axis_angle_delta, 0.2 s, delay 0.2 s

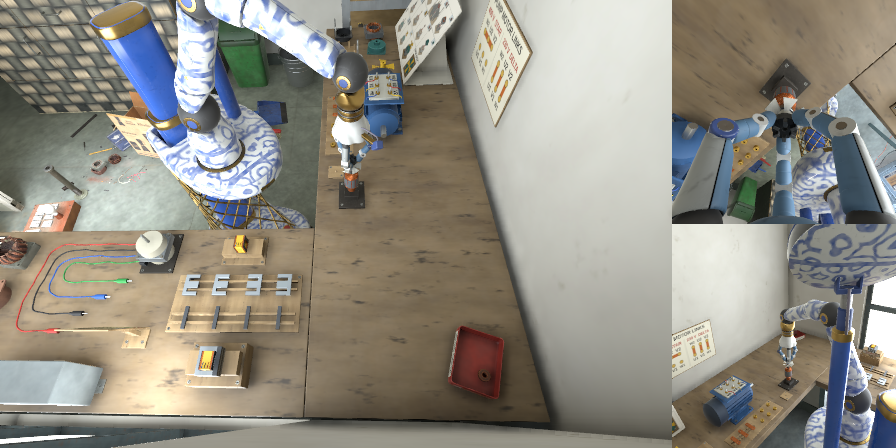R 473 176 167, 0 0 -100, -60 -80 0, 23, tips 0 -19 146, 18 9 146, -18 10 146. Base. Camera 860 -264 812, -38 35 -86, 74 67 -5

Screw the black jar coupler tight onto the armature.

position: 0.0 -0.2 0.0; rotation: -0.01 -0.01 1.00 33.6; gripper: 2.9; thumb: 0.0 -0.3 0.1; index: 0.3 0.1 0.0; middle: -0.3 0.1 0.0
base: 0.0 0.0 0.0
